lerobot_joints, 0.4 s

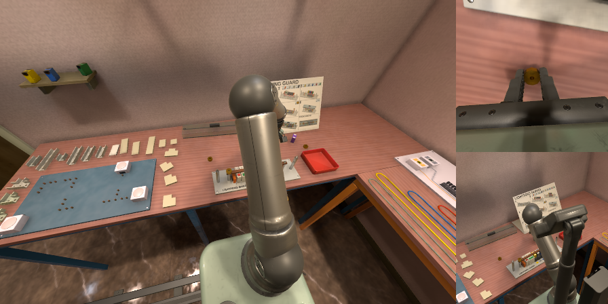R joints -11 37 -43 105 32 50 -61, 510 -183 32, 0 -1 -100, -24 97 -1, 23. Torso joints 473. Base. Head -12 49. Camera 9 135 632, 65 -13 -75, -20 -98 0
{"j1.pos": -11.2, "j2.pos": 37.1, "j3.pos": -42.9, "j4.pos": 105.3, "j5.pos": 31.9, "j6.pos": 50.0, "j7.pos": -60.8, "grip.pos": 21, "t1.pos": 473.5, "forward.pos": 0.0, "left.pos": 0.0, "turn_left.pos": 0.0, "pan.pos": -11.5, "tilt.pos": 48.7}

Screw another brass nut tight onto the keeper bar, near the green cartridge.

{"j1.pos": -11.1, "j2.pos": 27.9, "j3.pos": -44.3, "j4.pos": 111.9, "j5.pos": 25.1, "j6.pos": 50.0, "j7.pos": -76.7, "grip.pos": 0, "t1.pos": 474.0, "forward.pos": 0.0, "left.pos": 0.0, "turn_left.pos": 0.0, "pan.pos": -11.5, "tilt.pos": 48.7}
